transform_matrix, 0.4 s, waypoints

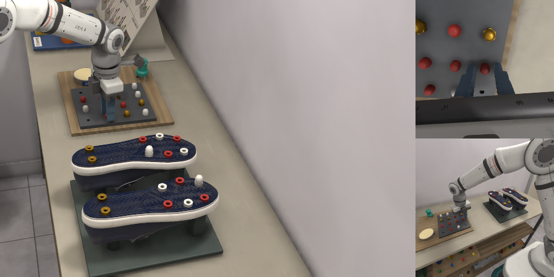R 478 335 819, 0 0 -100, 21 -98 0, 28. Base. Camera 281 -868 1663, 30 74 -60, 95 -31 10
matrix: 0.978 0.208 0.002 0.478 0.208 -0.978 -0.004 0.335 0.001 0.004 -1.000 0.819; gripper: 0.028
base: 0.000 0.000 0.000

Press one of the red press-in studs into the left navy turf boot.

matrix: 0.978 0.207 0.003 0.478 0.207 -0.978 -0.004 0.335 0.002 0.005 -1.000 0.820; gripper: 0.000
